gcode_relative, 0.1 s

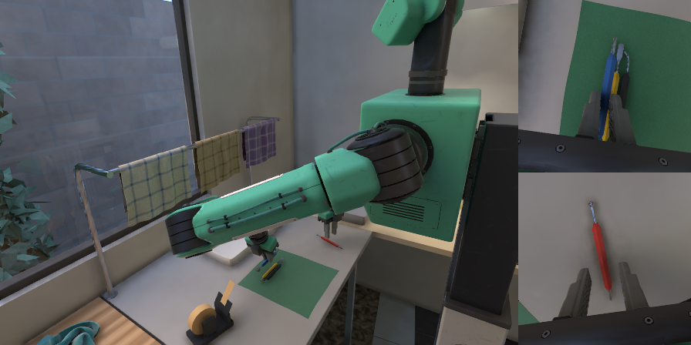R 367 -252 48, -1 -1 -100, -32 -95 1, 33. L 495 36 55, 1 -37 -93, -100 -2 0, 11. Base. Camera -40 773 730, 56 -75 -34, -81 -58 -5

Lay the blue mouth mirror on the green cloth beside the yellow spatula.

T1 G91 G1 X-0.3 Y0.2 Z-1.8
T2 G91 G1 X-0.2 Y0.3 Z-1.9 A0.0 B0.1 C-0.5 S8.1
